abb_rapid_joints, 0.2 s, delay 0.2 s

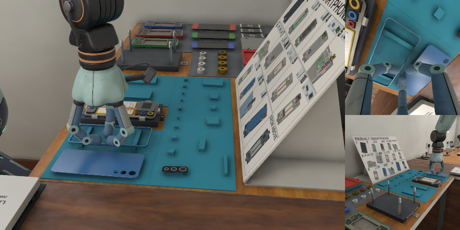R joints 25 20 117 8 33 58, 365 -181 19, 0 -1 -100, 1 -100 1, 13, tips 0 -15 133, 13 7 133, -12 7 132. Torso joints 155. Base. Camera 559 -768 399, -11 87 -47, 99 12 0
MoveAbsJ [24.8,20.3,117.0,8.3,32.5,58.0], vmax, fine, tool0;
g_MoveTo 12.9;
Set_thumb [0.0,-14.7,132.8];
Set_index [12.5,7.2,132.6];
Set_middle [-12.3,7.1,132.3];
Set_torso [154.7];
Set_base [0.0,0.0,0.0];

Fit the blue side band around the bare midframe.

MoveAbsJ [24.6,21.8,117.1,8.5,30.9,57.7], vmax, fine, tool0;
g_MoveTo 13.4;
Set_thumb [0.0,-14.7,132.5];
Set_index [13.0,7.6,132.5];
Set_middle [-12.5,7.3,132.5];
Set_base [0.1,0.0,0.0];
